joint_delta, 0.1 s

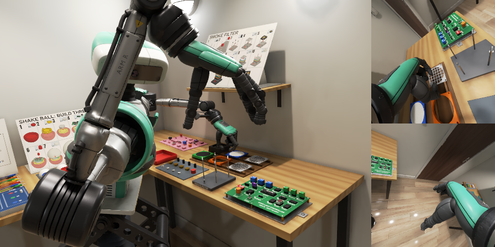R joints -23 80 97 117 99 -115 18, 299 -434 384, 0 -1 -100, 100 0 0, 96, tips 15 -12 123, 21 106 124, 4 106 125, -13 107 122, -28 104 102. L joints 121 90 -116 126 95 -49 -13, 436 258 88, 0 -1 -100, -70 72 -1, 14, tips 18 -26 106, 18 -68 107, 7 -43 74, -10 -40 66, -21 -39 59. Torso joints 195. Base. Camera 216 -901 486, 4 98 -21, 99 -6 -9

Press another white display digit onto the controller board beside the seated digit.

R500500500500499500500500 L525652507540469430487499t500500500i500500500m500500500r500500500l501500499 B500500500
